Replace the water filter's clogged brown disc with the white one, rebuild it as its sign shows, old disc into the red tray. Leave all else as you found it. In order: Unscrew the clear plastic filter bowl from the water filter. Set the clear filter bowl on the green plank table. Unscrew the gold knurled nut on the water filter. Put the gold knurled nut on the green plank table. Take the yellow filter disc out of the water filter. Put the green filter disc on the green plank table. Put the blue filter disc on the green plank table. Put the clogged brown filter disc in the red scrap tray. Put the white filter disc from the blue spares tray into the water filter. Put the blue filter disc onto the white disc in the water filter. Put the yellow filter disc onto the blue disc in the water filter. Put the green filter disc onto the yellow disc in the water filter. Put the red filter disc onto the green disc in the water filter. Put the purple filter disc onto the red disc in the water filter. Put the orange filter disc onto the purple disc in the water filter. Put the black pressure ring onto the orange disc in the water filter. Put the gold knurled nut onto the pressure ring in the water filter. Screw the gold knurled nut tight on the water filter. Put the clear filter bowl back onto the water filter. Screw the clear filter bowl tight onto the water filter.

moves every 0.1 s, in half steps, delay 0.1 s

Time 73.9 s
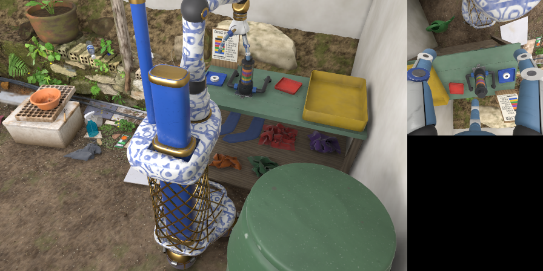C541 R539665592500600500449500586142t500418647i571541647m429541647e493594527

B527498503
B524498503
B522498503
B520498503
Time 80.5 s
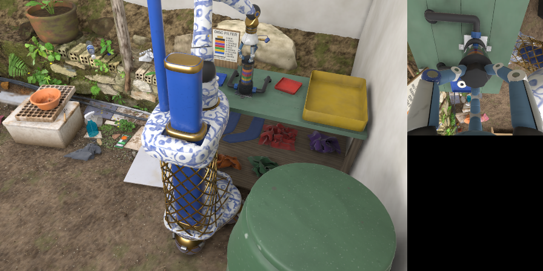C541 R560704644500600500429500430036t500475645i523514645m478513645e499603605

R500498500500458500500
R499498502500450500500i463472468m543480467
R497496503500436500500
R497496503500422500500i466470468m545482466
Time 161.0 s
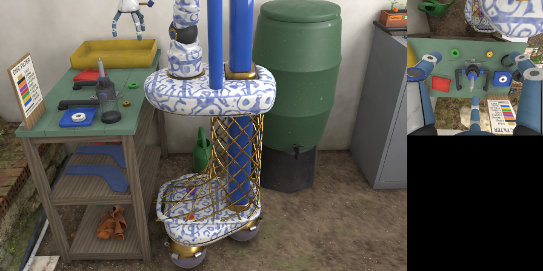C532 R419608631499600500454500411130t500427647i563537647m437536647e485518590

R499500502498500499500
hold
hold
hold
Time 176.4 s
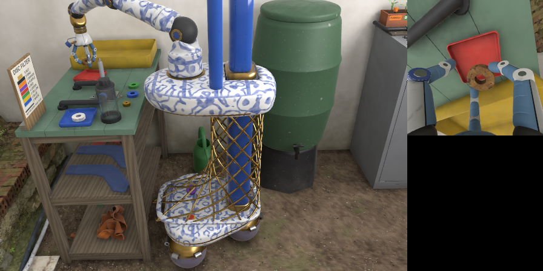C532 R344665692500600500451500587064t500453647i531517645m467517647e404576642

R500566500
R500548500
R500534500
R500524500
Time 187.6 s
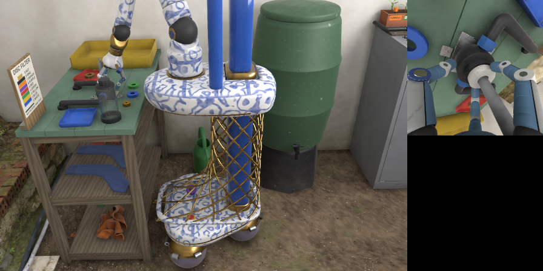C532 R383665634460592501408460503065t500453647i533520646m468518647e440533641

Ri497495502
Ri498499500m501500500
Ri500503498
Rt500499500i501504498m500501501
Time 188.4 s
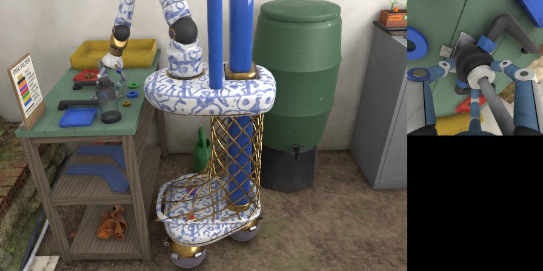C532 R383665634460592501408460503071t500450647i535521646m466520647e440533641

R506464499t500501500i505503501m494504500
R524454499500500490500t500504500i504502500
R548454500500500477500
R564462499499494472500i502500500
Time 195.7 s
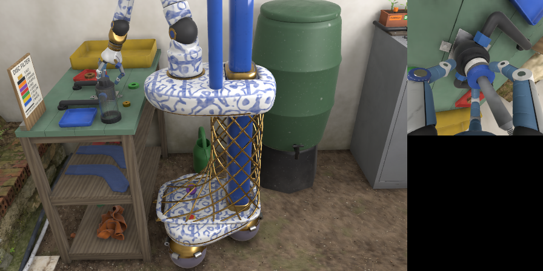C532 R382661634461592502408461503064t500453647i531518646m468519646e442530636

hold
hold
hold
Ri500500501m501499500
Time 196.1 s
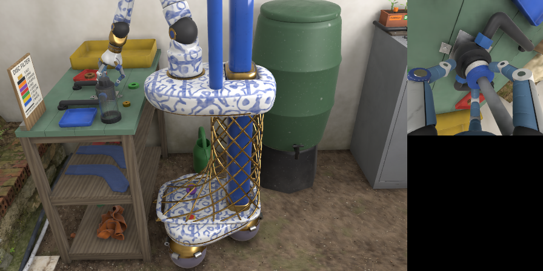C532 R382662634461592501408461503064t500453647i531518646m468519646e442530637

hold
Ri500501500m500501500
Rt500498500i500500499m499501500
Rt500497500i501501499
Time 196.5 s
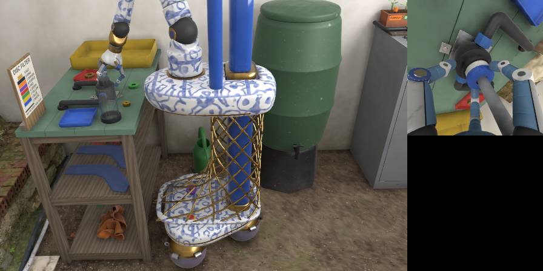C532 R382662634461592501408461503066t500453647i533519647m467519647e442530637

Rt500496500i502501500m498502500
R500500500t500495500i505503500m495503500
Rt500490500i513508500m487508500
Rt500486500i517510500m483509500
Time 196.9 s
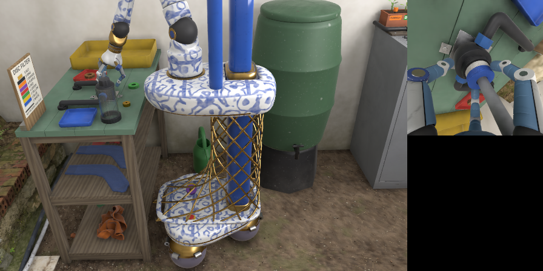C532 R382662634461592501408461503077t500447647i537521646m462522647e442531637

Rt500483500i519511500m481510500
Rt500482500i518511500m482510500
Rt500482500i518510500m483510500
Rt500489501i517510500m484510500
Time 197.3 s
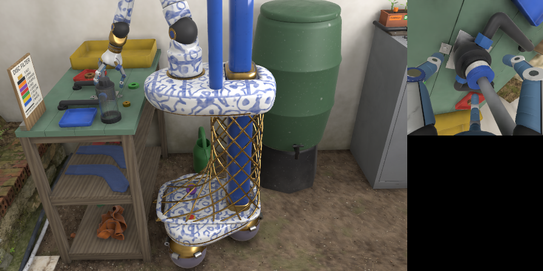C532 R382662634461592501408461503126t500425647i560534647m440534647e442531637

Rt500493500
hold
hold
hold
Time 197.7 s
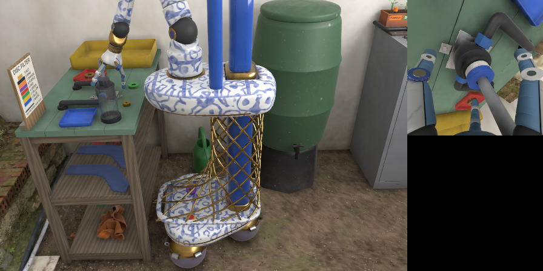C532 R382662634461592501408461503142t500418647i571541647m429541647e442531637

hold
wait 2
R502498501
R506478499500500497500
R513456500499500494500
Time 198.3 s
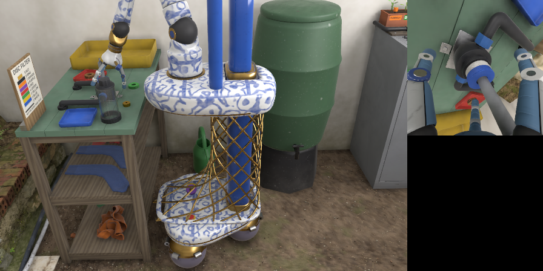C532 R383660634461592501408461503142t500418647i571541647m429541647e443529635

R535448497500500484500
R561448497498498473500e530460387
R564432497501490470500e553466410
R558416500503478470500
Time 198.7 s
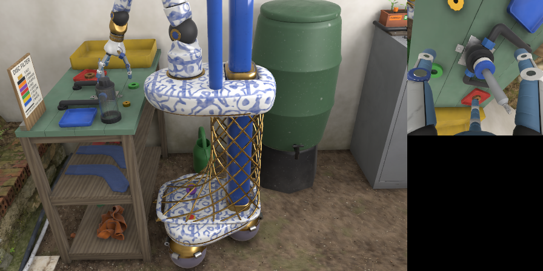C532 R394648633476597499403476499142t500418647i571541647m429541647e452520614

R546404503504468472500
R534396502504460475500
R528396487506450479500
R527404468506440482500
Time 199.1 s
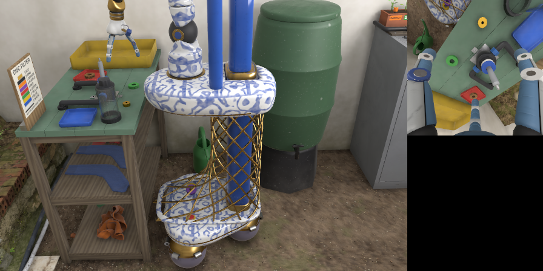C532 R402626632492600498405492470142t500418647i571541647m429541647e468516607

R526426441505430487500
R523452419505422491500
R520476404502420494500
R517492394501420496500
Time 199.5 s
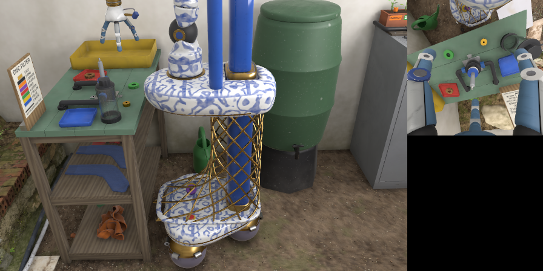C532 R408614616499600500435500424142t500418647i571541647m429541647e481516602

R515500390500420497500
R515500387498422499500
R515502384498422499500
R513502383498422499500
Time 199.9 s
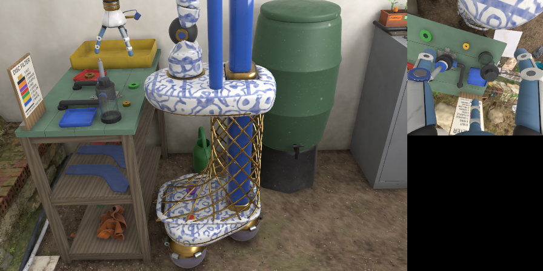C532 R411614592500600501488501401142t500418647i571541647m429541647e484517602

R513500383498422499500
R514500379498420499500
R515502377498422499500
R513502376498422499500
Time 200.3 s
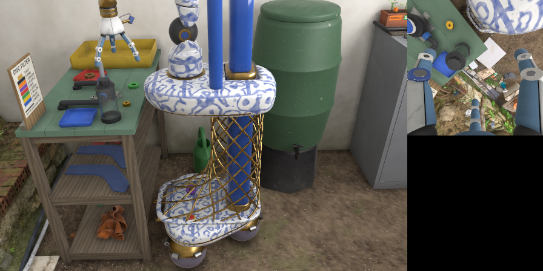C532 R415614567500600502544502410142t500418647i571541647m429541647e479516601

R516500373496420499500
R518502374496422499500
R519502372498422499500
R520502368498422499500
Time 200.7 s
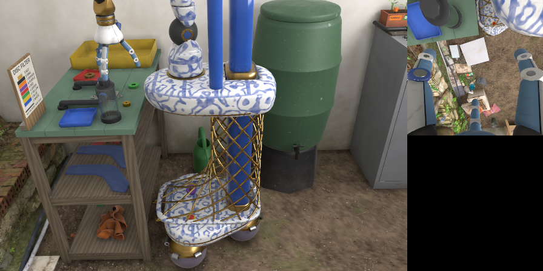C532 R419614540500600501587501450142t500418647i571541647m429541647e466517595

R521502369498422499500
R524500372497424500500
R522502390497436500500
R518502415497450500500
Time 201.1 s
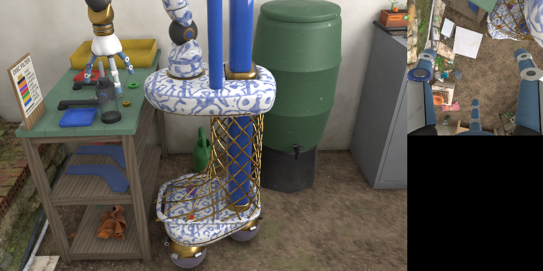C532 R423614514500600502600500501142t500418647i571541647m429541647e452522584

R510502449497470500500
hold
R501500498
R500498500498500499500
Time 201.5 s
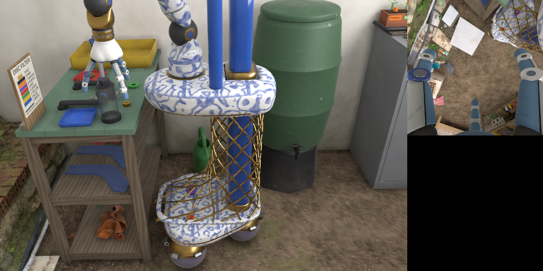C532 R425614507499600501599500515142t500418647i571541647m429541647e449524580

hold
R500500500500502500500
R496502502500530500500
R492502504497566500500
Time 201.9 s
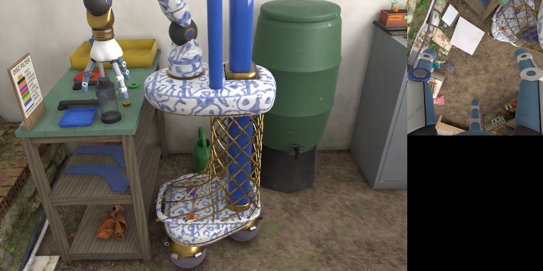C532 R424614507500600501600500506142t500418647i571541647m429541647e449524580

R488502506497588500500
R488502506500598500500
R488502506500600500500
R488502506500600500500
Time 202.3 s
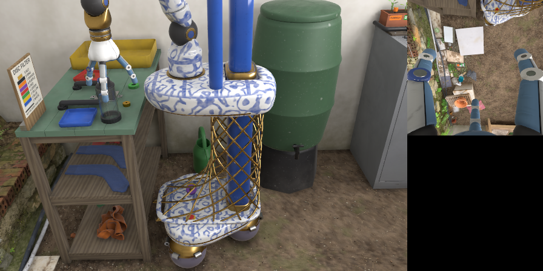C532 R422615508500600500580500439142t500418647i571541647m429541647e450523579

R487500507499600502500
R487502507499602502500
R488502506500602500500
R488502506500602500500
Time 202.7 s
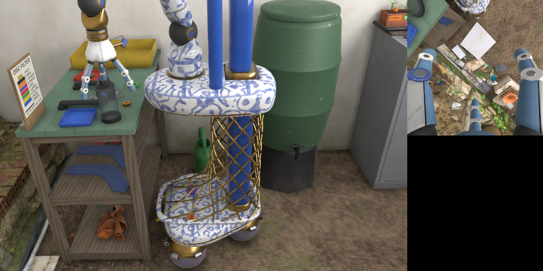C532 R419615510500600500515500401142t500418647i571541647m429541647e452523578

R488502506499596502500
R491500505499588502500
R493500505500558500500
R496500502500522500500
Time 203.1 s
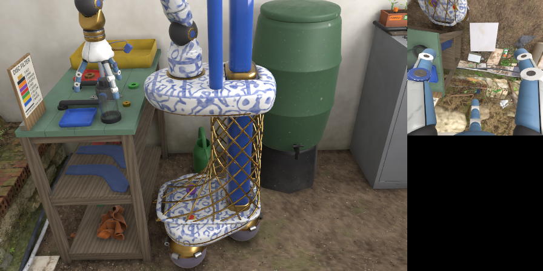C532 R417616511500600500455500410142t500418647i571541647m429541647e453523578

R500500500500504500500
R500500500
hold
B498500499
B495501498
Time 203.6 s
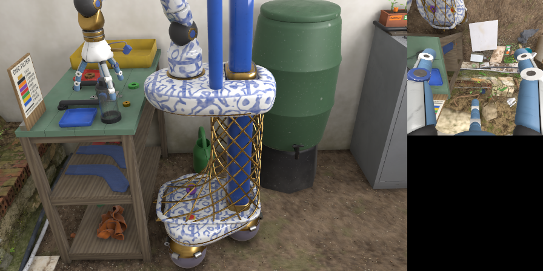C532 R417616511500600500454500411142t500418647i571541647m429541647e453523578

B491503496
B487504493
B483504491
B479505490
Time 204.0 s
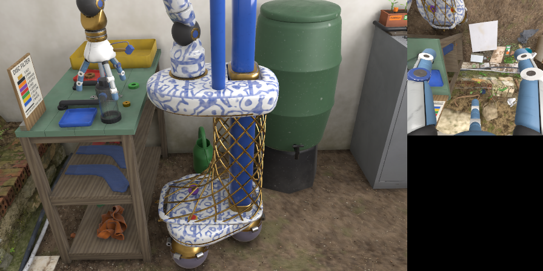C532 R420616511500600500452500412142t500418647i571541647m429541647e458523577

B475507488
B471508486
B467509484
B464509482
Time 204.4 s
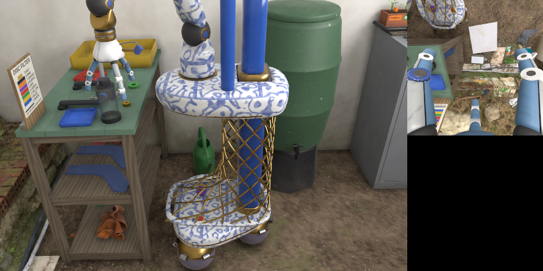C532 R428616510500600500449500414142t500418647i571541647m429541647e469523575

B461510480
B458511479
B455513478
B453513476
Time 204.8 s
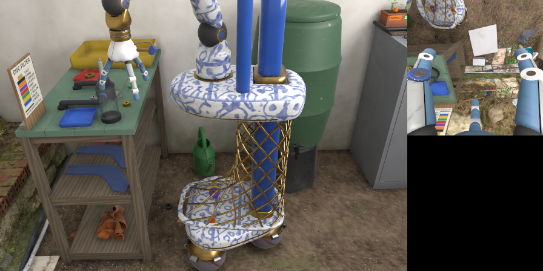C532 R440616510500600500444500417142t500418647i571541647m429541647e485523571

B450514475
B447515474
B446515473
B445515472
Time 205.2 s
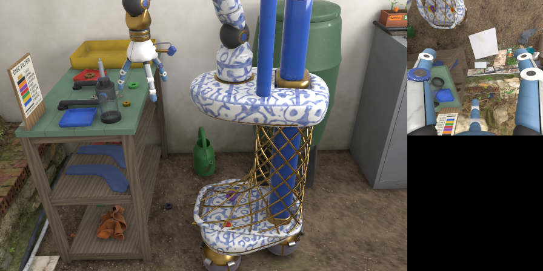C532 R455616507500600500438500422142t500418647i571541647m429541647e505523565

B443516472
B442516472
B441516471
B440517470
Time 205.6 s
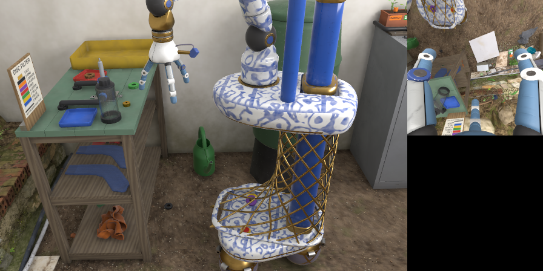C532 R471616503500600500431500427142t500418647i571541647m429541647e527523556

B440517470
B440517470
B441517470
B441517470
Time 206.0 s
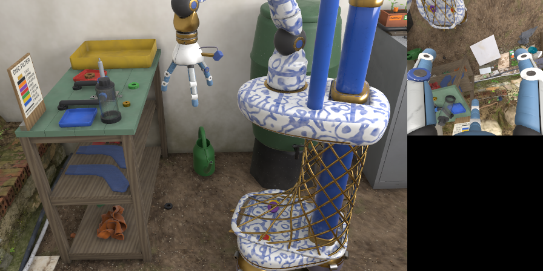C532 R488616497500600500425500434142t500418647i571541647m429541647e548523545

B442516471
B442516472
B444515473
B446515473
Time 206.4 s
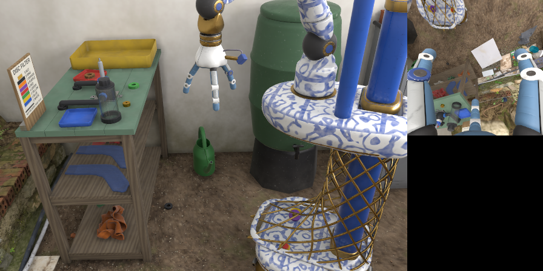C532 R504616490500600500419500441142t500418647i571541647m429541647e568523533

B448514474
B450514475
B452513476
B455512478
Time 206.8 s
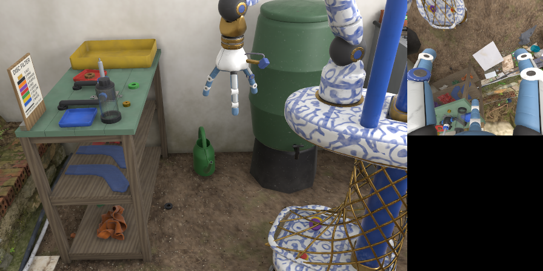C532 R518616483500600500415500447142t500418647i571541647m429541647e585523520

B458511479
B462511481
B465510482
B468509484
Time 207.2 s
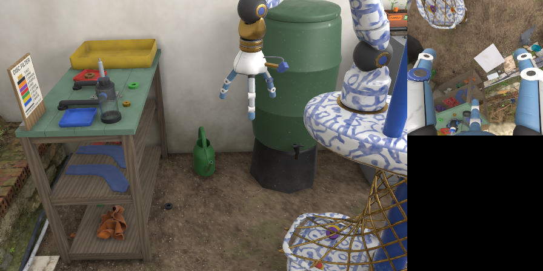C532 R528616476500600500412500453142t500418647i571541647m429541647e596523510

B471507486
B474506488
B478506489
B483505491
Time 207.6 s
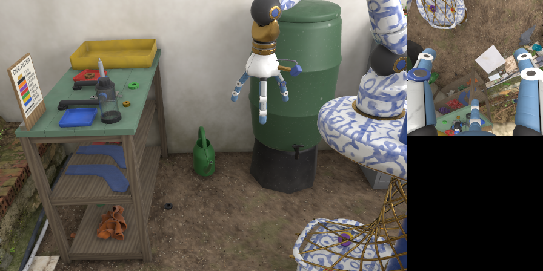C532 R535616471500600500410500456142t500418647i571541647m429541647e604523503

B487503493
B491502496
B495501498
hold
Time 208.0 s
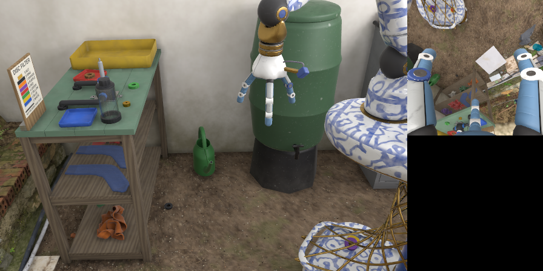C532 R538616469500600500409500458142t500418647i571541647m429541647e607523500

hold
hold
hold
R503500525500508500500
